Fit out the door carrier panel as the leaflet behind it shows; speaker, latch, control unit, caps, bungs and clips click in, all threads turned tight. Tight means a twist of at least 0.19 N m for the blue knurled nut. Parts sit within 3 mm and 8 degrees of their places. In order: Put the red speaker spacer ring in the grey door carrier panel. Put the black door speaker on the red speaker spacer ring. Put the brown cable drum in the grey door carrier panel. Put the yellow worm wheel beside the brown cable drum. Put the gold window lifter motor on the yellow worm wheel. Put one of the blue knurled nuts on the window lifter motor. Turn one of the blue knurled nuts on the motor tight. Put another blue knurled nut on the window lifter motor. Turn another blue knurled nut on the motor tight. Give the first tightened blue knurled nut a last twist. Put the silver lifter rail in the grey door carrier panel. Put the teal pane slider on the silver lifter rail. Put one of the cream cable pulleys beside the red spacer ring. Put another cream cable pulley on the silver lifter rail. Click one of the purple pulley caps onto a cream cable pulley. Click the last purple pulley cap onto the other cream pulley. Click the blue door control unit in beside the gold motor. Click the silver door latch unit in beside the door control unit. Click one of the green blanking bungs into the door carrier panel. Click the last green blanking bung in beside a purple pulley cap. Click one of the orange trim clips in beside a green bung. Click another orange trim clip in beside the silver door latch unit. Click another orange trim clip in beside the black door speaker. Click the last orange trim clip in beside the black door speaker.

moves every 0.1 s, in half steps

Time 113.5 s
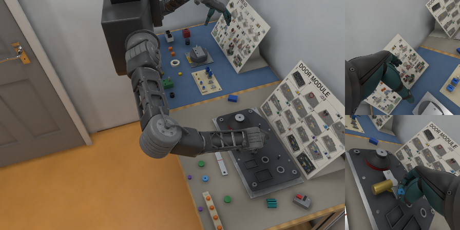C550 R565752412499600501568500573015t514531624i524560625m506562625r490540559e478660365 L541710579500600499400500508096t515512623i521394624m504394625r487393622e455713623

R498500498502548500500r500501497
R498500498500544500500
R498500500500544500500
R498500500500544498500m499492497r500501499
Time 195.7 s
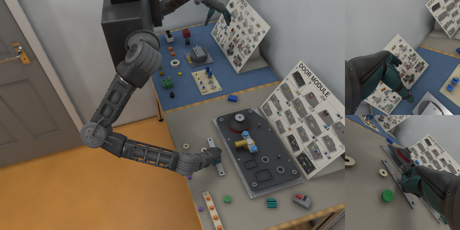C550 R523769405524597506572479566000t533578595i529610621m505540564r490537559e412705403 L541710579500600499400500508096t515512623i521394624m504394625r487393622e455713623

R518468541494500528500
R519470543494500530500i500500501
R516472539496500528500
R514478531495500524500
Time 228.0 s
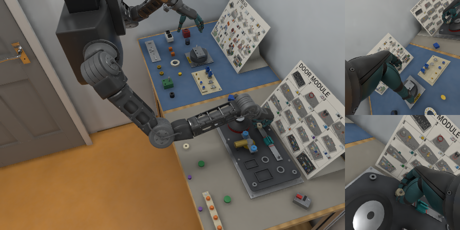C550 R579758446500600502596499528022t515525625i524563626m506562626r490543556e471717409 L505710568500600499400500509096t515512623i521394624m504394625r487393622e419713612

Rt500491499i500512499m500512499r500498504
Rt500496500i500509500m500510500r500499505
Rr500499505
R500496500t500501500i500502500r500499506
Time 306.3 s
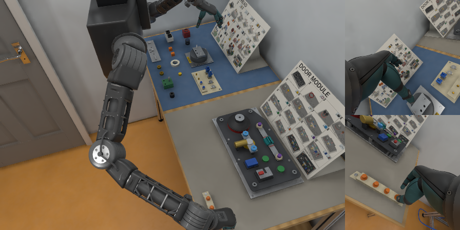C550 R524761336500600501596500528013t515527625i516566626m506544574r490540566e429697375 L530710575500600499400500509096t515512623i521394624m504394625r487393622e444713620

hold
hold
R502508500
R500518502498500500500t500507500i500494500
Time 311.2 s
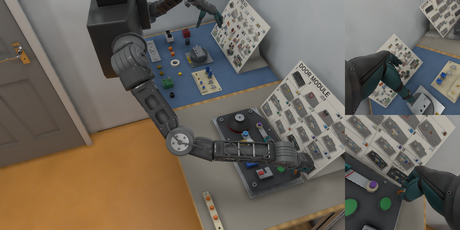C550 R603758387502600499596498528000t515536625i516558626m507545562r490543556e491701388 L530710575500600499400500509096t515512623i521394624m504394625r487393622e444713620

hold
R500502500
R498510498
R496518498
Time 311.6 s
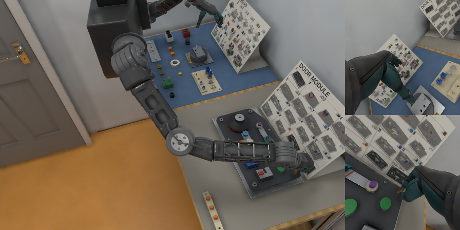C550 R603758387502600499596498528000t516536625i516557626m507545562r490543556e491701388 L530710575500600499400500509096t515512623i521394624m504394625r487393622e444713620

R494524498
R490530499
R490530501
Rt500515495
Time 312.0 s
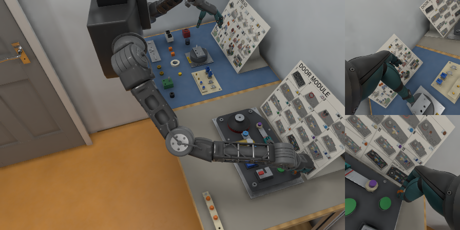C550 R603758387503600499596497528001t517535624i516557625m507545562r490543556e490701388 L530710575500600499400500509096t515512623i521394624m504394625r487393622e444713620

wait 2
R492518500
R494508500
R496500500
R498492500
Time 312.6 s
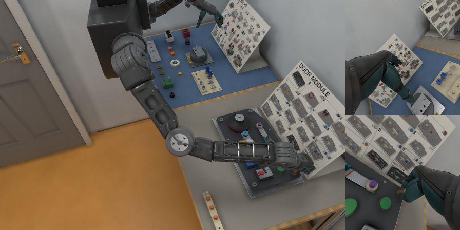C550 R603758387502600499596498528001t515536624i516557626m507545562r490543556e491701388 L530710575500600499400500509096t515512623i521394624m504394625r487393622e444713620

R500492500
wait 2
R502494500t501507498i501492497
R502492500t500501500i500500501
Rt500498500i500502500
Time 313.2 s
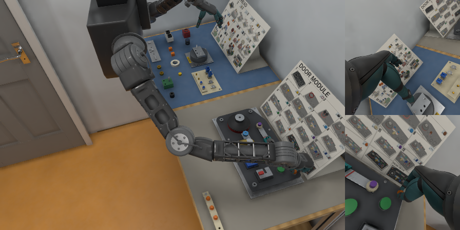C550 R603758387502600499596499528002t515535625i516559626m507545562r490543556e491701388 L530710575500600499400500509096t515512623i521394624m504394625r487393622e444713620

Rt500496500i500504500
Rt500492499i499508498m500500502r500499502
Rt500492499m500497504r500498506
Rt500496500i499504500m500500506r500498508
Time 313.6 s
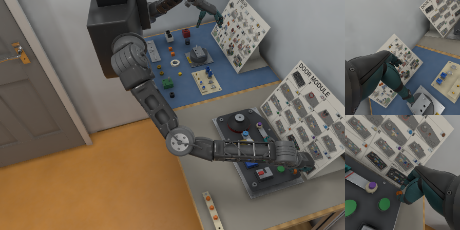C550 R603756387502600499596498528011t515528624i515565625m507544564r490542558e491701388 L530710575500600499400500509096t515512623i521394624m504394625r487393622e444713620

Ri500501500m500498505r500498506
R498502500i500499500m500500507r500499504
Rr500500503
Rm499501504r500500502
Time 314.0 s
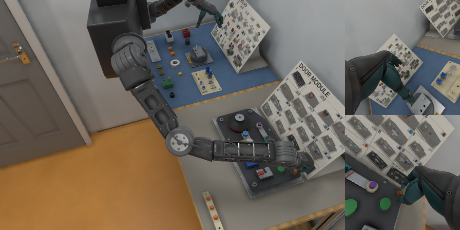C550 R603757387502600499596498528012t515527624i515566625m507543572r490540565e491701388 L530710575500600499400500509096t515512623i521394624m504394625r487393622e444713620

hold
Rm500501502
Rm500500501
R494494496m500500501
R484480493
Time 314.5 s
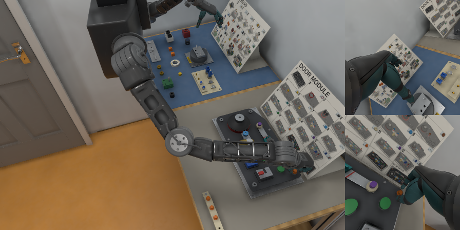C550 R602756387502600499596498528012t515527624i515566625m506543574r490540566e490701388 L530710575500600499400500509096t515512623i521394624m504394625r487393622e444713620

R463474480
R438482468
R417496457
R407504453
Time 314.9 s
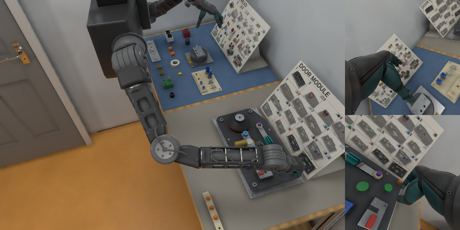C550 R589753380502600499596498528012t515527624i515566625m506543574r490540566e479699379 L530710575500600499400500509096t515512623i521394624m504394625r487393622e444713620

R405508451502500502500
R405510451
R405510453
R403512454
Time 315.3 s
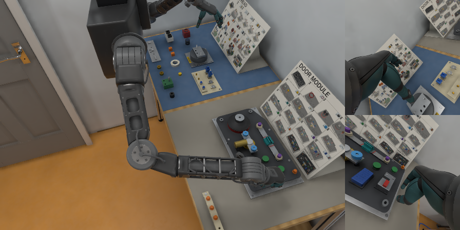C550 R569755370502600500596498528012t515527624i515566625m506543574r490540566e460693370 L530710575500600499400500509096t515512623i521394624m504394625r487393622e444713620

R403512452
R403512450500500502500
R403512452
R403514452500500504500
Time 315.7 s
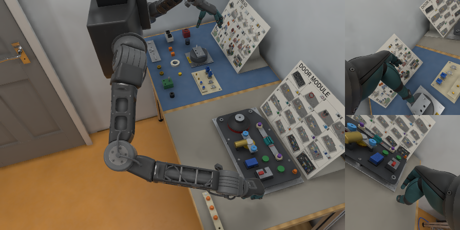C550 R552757361501600500596499528012t515527624i515566625m506543574r490540566e443691368 L530710575500600499400500509096t515512623i521394624m504394625r487393622e444713620

R403514452
R403512452e431506518
R405514453e435504520
R409516453502500502500e443504519
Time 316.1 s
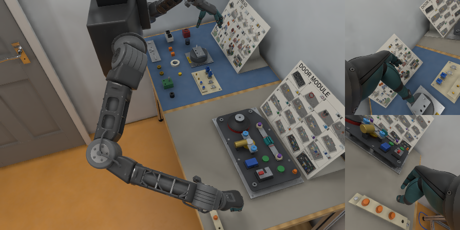C550 R530760351500600500596500528012t515527624i515566625m506543574r490540566e428693372 L530710575500600499400500509096t515512623i521394624m504394625r487393622e444713620

R424516460
R444516471
R467512484
R486508493
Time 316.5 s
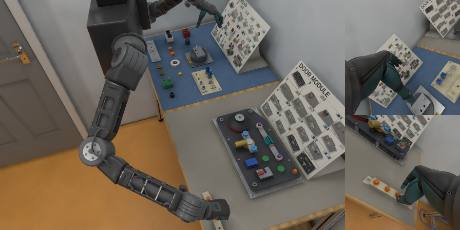C550 R520762345500600501596500528012t515527624i515566625m506543574r490540566e421694376 L530710575500600499400500509096t515512623i521394624m504394625r487393622e444713620

hold
hold
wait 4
R502498500
hold
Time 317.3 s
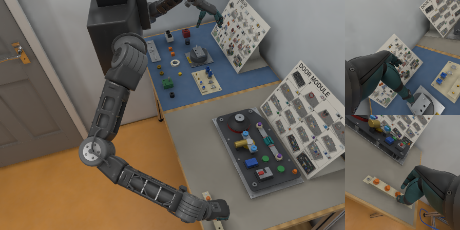C550 R520762345500600501596500528012t515527624i515566625m506543574r490540566e421694376 L530710575500600499400500509096t515512623i521394624m504394625r487393622e444713620

hold
hold
R498508502
R498518502t500505500i501495500
R498522500
